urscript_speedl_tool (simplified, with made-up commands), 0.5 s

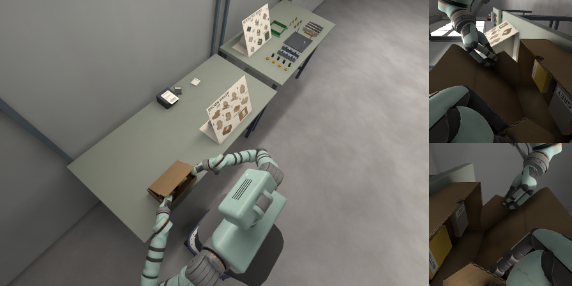R -29 1116 437, -61 69 38, -69 -25 -68, 0, tips 11 24 104, 19 34 103, 4 38 103. L -151 1118 284, -50 69 52, -51 25 -83, 0, tips 9 -27 106, 16 -38 104, 4 -40 104. Base. Camera 2045, 10 87 48, 99 -11 0

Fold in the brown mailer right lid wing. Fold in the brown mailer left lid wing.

right: speedl(in_tool([0.000, 0.000, 0.000, 0.00, 0.00, 0.00]), a=5)
right: rq_move(255)
right: set_thumb([0.000, 0.000, 0.000])
right: set_index([0.000, 0.000, 0.000])
right: set_middle([0.000, 0.000, 0.000])
left: speedl(in_tool([0.007, -0.002, -0.034, -0.04, 0.11, 0.00]), a=5)
left: rq_move(230)
left: set_thumb([-0.005, 0.026, 0.003])
left: set_index([-0.001, -0.026, 0.006])
left: set_middle([-0.001, -0.014, 0.001])
set_base([0.000, 0.000, 0.000])
